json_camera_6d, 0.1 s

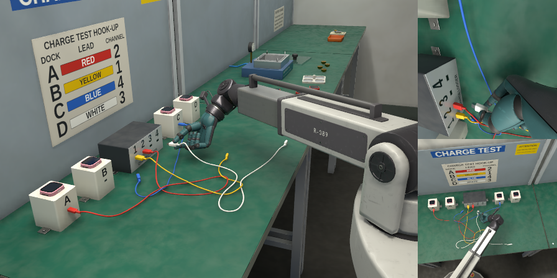R -97 11 1301, -85 30 -42, 11 90 42, 0, tips 17 42 122, 16 62 122, 7 33 71, -8 29 64, -17 31 57. Base. Camera 590, -3 -92 -40
{"arm": {"position": [-0.097, 0.011, 1.301], "rotation": [-0.509, -0.315, 0.801, 0.108, 0.900, 0.422], "gripper": 0.000, "thumb": [0.017, 0.042, 0.122], "index": [0.016, 0.062, 0.122], "middle": [0.007, 0.033, 0.071], "ring": [-0.008, 0.029, 0.064], "little": [-0.017, 0.031, 0.057]}, "base": [0.000, 0.000, 0.000]}

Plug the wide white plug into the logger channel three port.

{"arm": {"position": [-0.112, 0.013, 1.312], "rotation": [-0.503, -0.337, 0.796, 0.090, 0.896, 0.436], "gripper": 0.000, "thumb": [0.018, 0.050, 0.119], "index": [0.016, 0.055, 0.121], "middle": [0.007, 0.032, 0.070], "ring": [-0.008, 0.029, 0.063], "little": [-0.016, 0.031, 0.058]}, "base": [0.000, 0.000, 0.000]}
